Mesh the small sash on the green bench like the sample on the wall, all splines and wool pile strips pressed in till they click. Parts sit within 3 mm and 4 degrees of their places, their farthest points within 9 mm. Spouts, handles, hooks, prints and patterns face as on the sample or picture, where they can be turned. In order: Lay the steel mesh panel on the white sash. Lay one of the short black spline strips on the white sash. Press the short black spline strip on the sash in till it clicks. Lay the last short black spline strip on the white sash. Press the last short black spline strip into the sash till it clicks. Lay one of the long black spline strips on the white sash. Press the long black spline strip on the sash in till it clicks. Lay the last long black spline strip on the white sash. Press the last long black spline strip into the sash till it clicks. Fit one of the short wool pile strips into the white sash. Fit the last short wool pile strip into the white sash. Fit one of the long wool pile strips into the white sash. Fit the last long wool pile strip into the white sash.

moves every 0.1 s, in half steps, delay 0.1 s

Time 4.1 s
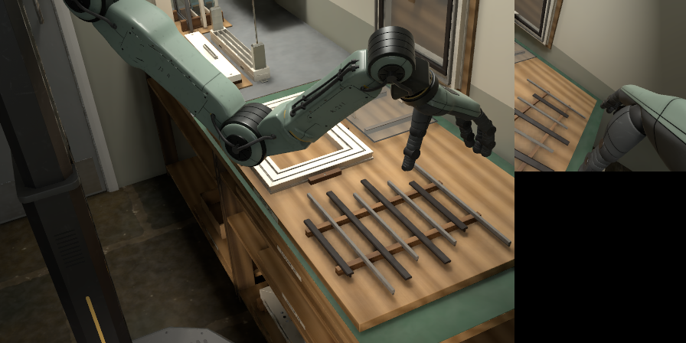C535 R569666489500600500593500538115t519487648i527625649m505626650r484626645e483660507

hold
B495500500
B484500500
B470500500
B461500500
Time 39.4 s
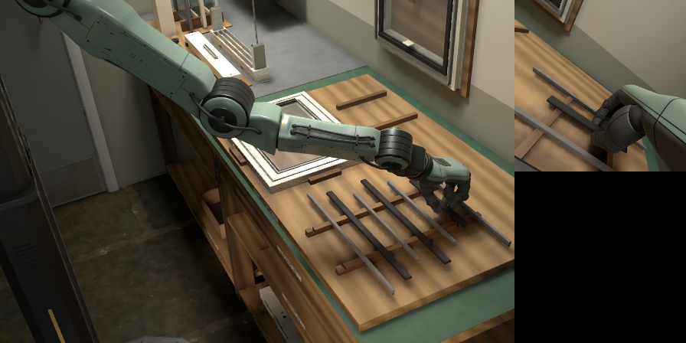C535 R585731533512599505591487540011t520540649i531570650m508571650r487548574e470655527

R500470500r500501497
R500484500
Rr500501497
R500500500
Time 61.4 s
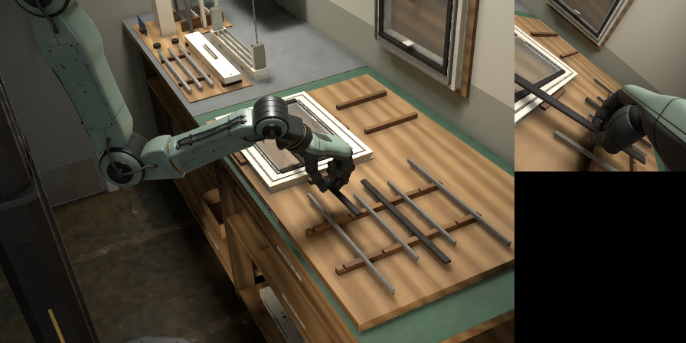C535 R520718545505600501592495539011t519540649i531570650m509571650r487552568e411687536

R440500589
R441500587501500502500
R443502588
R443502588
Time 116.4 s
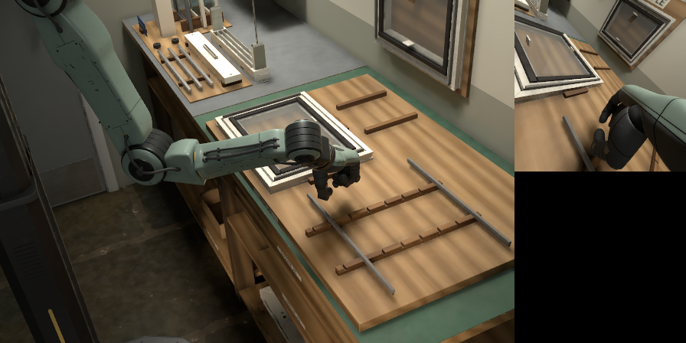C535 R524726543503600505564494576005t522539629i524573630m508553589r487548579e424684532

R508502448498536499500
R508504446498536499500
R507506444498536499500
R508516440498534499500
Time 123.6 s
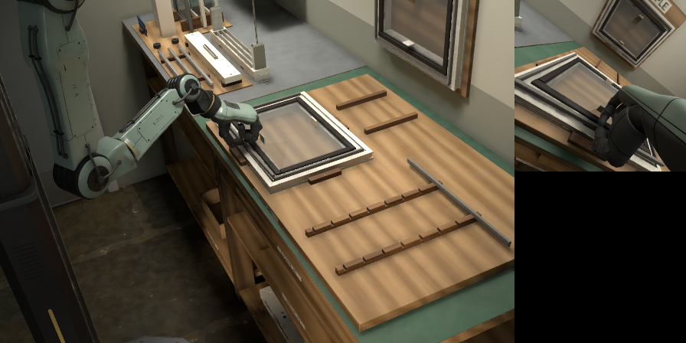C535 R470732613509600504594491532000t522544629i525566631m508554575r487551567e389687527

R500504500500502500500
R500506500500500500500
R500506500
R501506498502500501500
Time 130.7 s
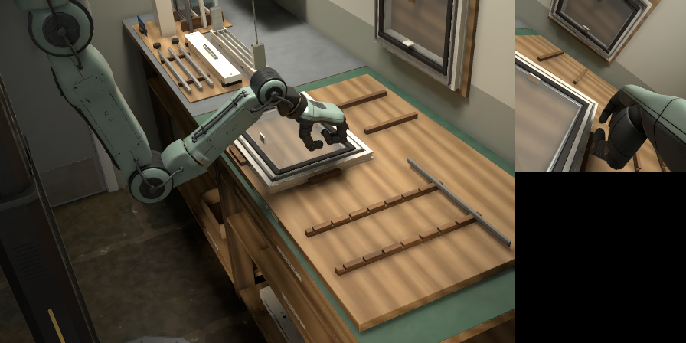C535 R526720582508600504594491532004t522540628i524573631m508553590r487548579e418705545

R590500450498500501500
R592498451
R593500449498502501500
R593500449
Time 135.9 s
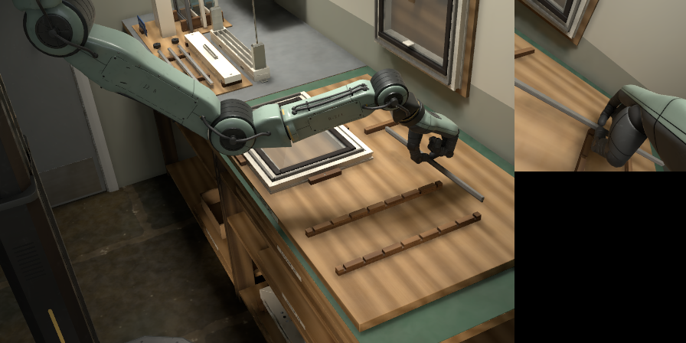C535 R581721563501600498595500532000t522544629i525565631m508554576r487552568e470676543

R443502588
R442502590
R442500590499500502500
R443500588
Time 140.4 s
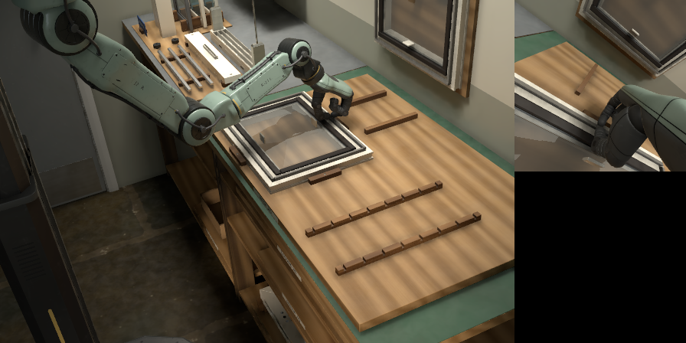C535 R531734640493600497595508531000t522543629i525565630m508554576r487551567e443689575

R500522500
hold
hold
R500512500t501510495i501491495
R500504500t500500501i500499500
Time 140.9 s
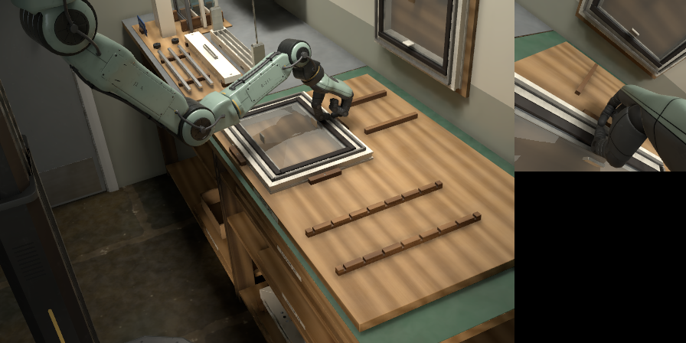C535 R531734640493600497595508531000t522543629i525565630m508554576r487551567e442689575

R500502500t500499500i501500500
R500498500t500499500i500501500
Rt500499500i500502500
R500494500t500498500
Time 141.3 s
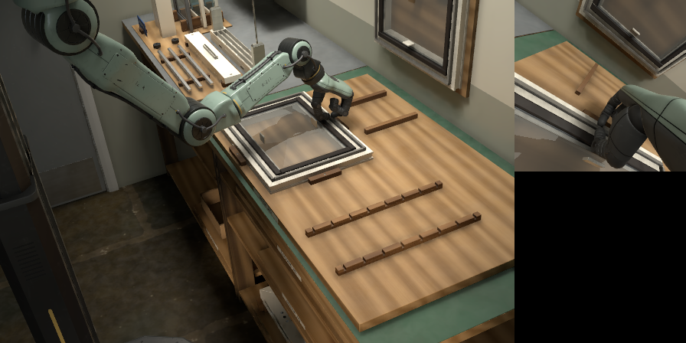C535 R531734640492600496595508531000t522542629i525565630m508554576r487551567e442689575

R500482500t500496500i499506500m500499503r500499503
R498466499t500500499i499504500m500499508r500499506
R491446495t500498500i499506501m500498509r500499506
R482426491t500495500i499507500m500499508r500499507
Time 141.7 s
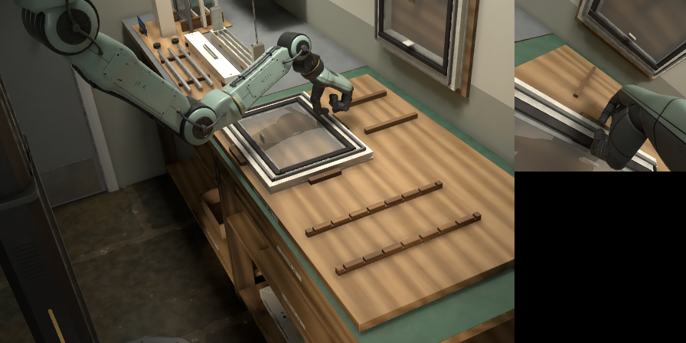C535 R531729640493600496595508531003t522540629i524570630m508552581r487550572e443689576

R474414489t500491501i499510500m500500506r500499506
R470412488t500489501i498511500m500500503r500499505
R472422488t500489500i498511500m500501503r500499503
R476434489t499489503i498511501
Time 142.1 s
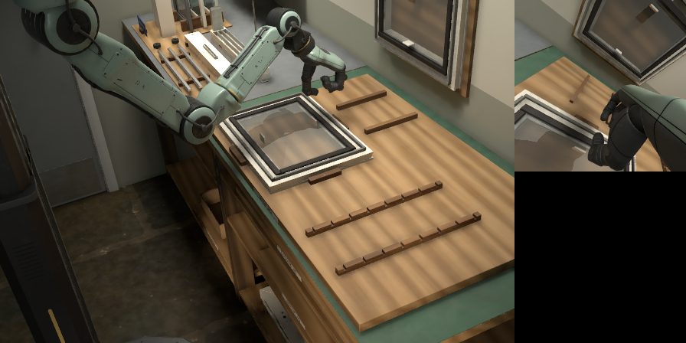C535 R525710637493600497595507531018t522530629i523582631m508552588r487549579e443688576

R483456493t497489509i498510507
R491474495t496489514i498507510
R496488499t499491514i498510516
Rt501489510i499510512
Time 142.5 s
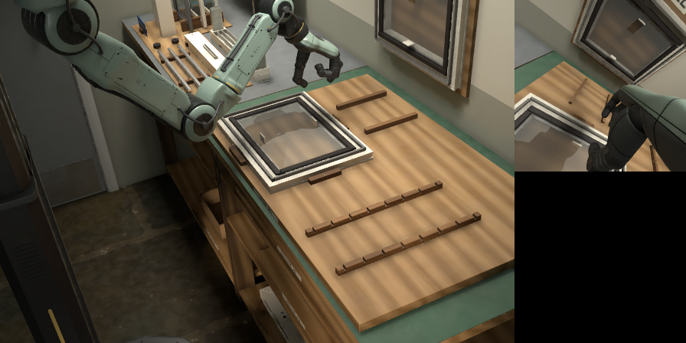C535 R522701636493600496595508531039t519516641i520594639m508553590r487548580e443687577

Rt502490506i500512508
Rt502490502i500510502
Rt502489501i500511501
Rt502487500i500511500
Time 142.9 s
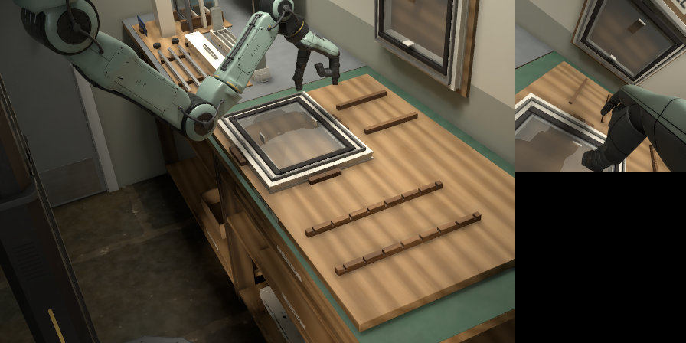C535 R522701636492600496595508531059t521503649i519609650m508553590r487548580e444687578

Rt498487499i500511499
Rt498490498i501509498
Rt498495499i500506499
hold
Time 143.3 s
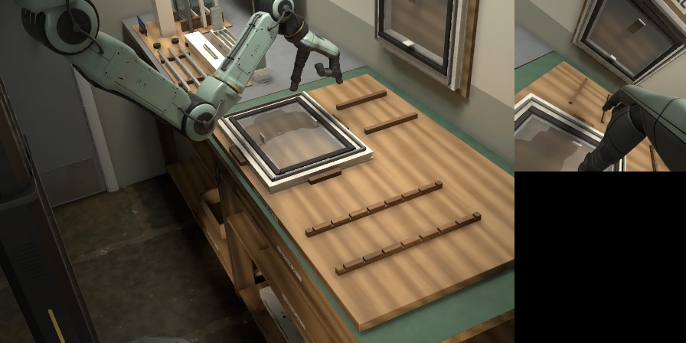C535 R522701636492600496595508531080t520488648i520623649m508553590r487548580e444687578

hold
hold
hold
hold
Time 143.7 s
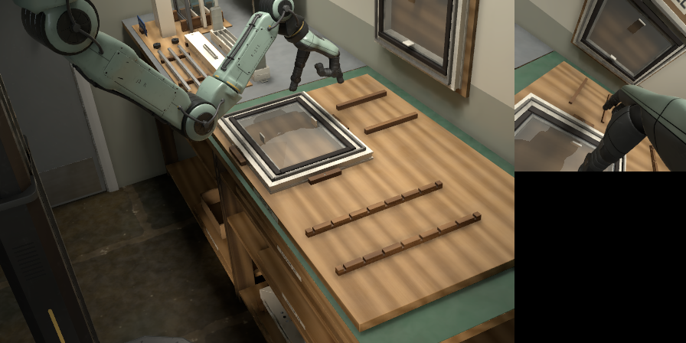C535 R522701636492600496595508531083t519487648i519625648m508553590r487548580e444687578

hold
hold
hold
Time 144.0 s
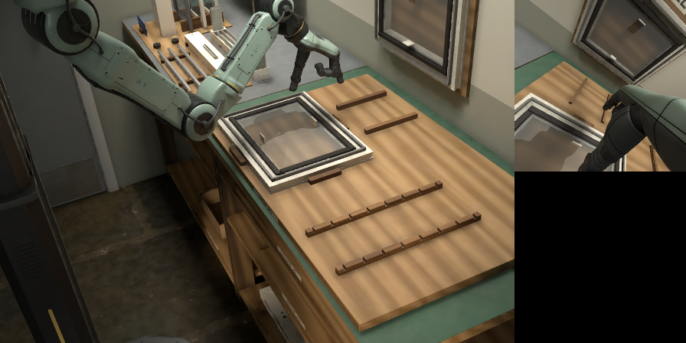C535 R522701636492600496595508531083t519487648i519625648m508553590r487548580e444687578

hold
hold
hold
hold
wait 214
done
